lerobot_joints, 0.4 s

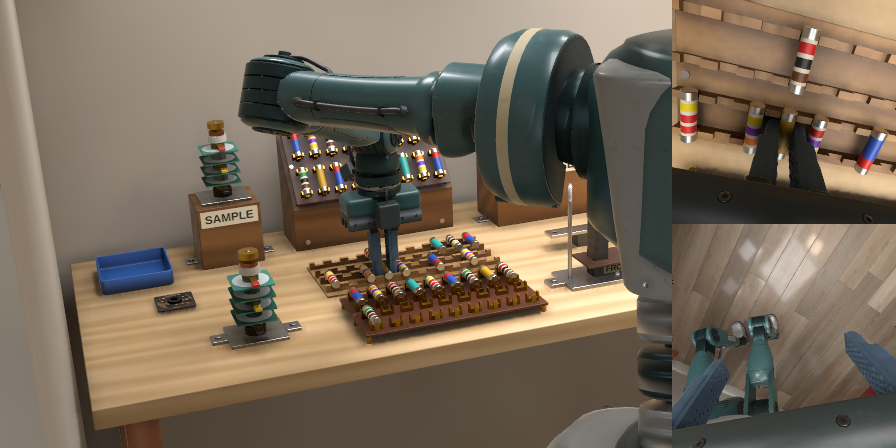R joints -6 118 27 128 124 -87 46, 306 -294 289, 0 0 -100, 0 -100 0, 110. L joints 14 92 -38 91 92 -66 -136, 341 559 20, 0 -1 -100, 71 -71 1, 11. Torso joints 373. Base. Camera -1017 -179 648, 81 48 -34, 49 -87 -7
{"right_j1.pos": -6.2, "right_j2.pos": 118.3, "right_j3.pos": 27.3, "right_j4.pos": 128.1, "right_j5.pos": 124.1, "right_j6.pos": -87.1, "right_j7.pos": 45.7, "right_grip.pos": 100, "left_j1.pos": 13.8, "left_j2.pos": 91.5, "left_j3.pos": -37.7, "left_j4.pos": 90.6, "left_j5.pos": 92.0, "left_j6.pos": -66.1, "left_j7.pos": -135.7, "left_grip.pos": 10, "t1.pos": 373.3, "forward.pos": 0.0, "left.pos": 0.0, "turn_left.pos": 0.0}

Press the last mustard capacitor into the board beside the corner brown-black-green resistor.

{"right_j1.pos": -6.2, "right_j2.pos": 118.2, "right_j3.pos": 27.3, "right_j4.pos": 128.1, "right_j5.pos": 124.1, "right_j6.pos": -87.1, "right_j7.pos": 45.7, "right_grip.pos": 100, "left_j1.pos": 14.2, "left_j2.pos": 96.9, "left_j3.pos": -38.3, "left_j4.pos": 94.5, "left_j5.pos": 96.0, "left_j6.pos": -65.7, "left_j7.pos": -135.1, "left_grip.pos": 0, "t1.pos": 373.3, "forward.pos": 0.0, "left.pos": 0.0, "turn_left.pos": 0.0}
